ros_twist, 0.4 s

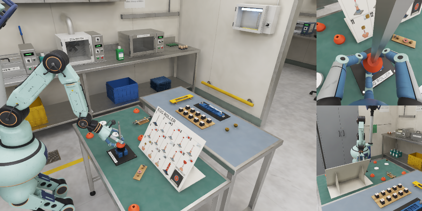R 456 -249 95, 67 -38 -63, -70 -60 -38, 32, tips 0 -15 145, 24 12 145, -27 14 146. Base. Camera 78 -1210 902, 49 73 -48, 83 -55 1

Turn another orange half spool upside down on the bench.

twist: {linear: {x: -0.066, y: 0.045, z: 0.051}, angular: {x: 0.04, y: 0.12, z: 0.03}}
gripper: {position: 0.066}
thumb: {thumb_x: 0.000, thumb_y: -0.037, thumb_z: 0.001}
index: {index_x: 0.014, index_y: 0.011, index_z: 0.003}
middle: {middle_x: -0.021, middle_y: 0.016, middle_z: 0.001}
cmd_vel: {linear: {x: 0.000, y: 0.000}, angular: {z: 0.000}}
